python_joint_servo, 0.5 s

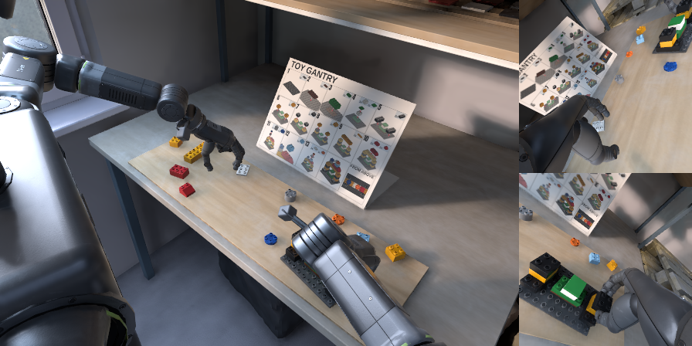R joints 67 31 -90 108 29 -76 80, 470 -65 69, 3 -1 -100, 100 8 3, 26, tips 15 26 124, 23 66 125, 6 67 125, -10 42 56, -22 42 51. L joints 80 81 -103 108 73 -32 11, 429 369 89, 1 0 -100, -92 39 -1, 54, tips 15 -12 124, 24 -80 125, 6 -81 125, -10 -40 66, -22 -39 60. Torso joints 352. Base. Camera 73 -343 705, 43 64 -63, 83 -56 0
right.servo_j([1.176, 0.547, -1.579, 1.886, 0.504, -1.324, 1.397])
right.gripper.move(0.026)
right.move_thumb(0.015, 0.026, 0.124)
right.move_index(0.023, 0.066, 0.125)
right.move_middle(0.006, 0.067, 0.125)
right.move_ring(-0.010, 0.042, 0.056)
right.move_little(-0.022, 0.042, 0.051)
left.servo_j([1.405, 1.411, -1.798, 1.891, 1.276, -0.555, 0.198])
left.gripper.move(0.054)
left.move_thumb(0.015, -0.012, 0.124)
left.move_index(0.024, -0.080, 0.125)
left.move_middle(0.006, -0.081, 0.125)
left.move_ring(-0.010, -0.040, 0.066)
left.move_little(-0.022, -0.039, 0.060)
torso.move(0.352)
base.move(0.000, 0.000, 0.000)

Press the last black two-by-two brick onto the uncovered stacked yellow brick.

right.servo_j([1.183, 0.553, -1.573, 1.900, 0.514, -1.335, 1.395])
right.gripper.move(0.031)
right.move_thumb(0.015, 0.023, 0.125)
right.move_index(0.023, 0.070, 0.126)
right.move_middle(0.007, 0.070, 0.126)
left.move_thumb(0.015, -0.013, 0.124)
left.move_little(-0.021, -0.039, 0.060)
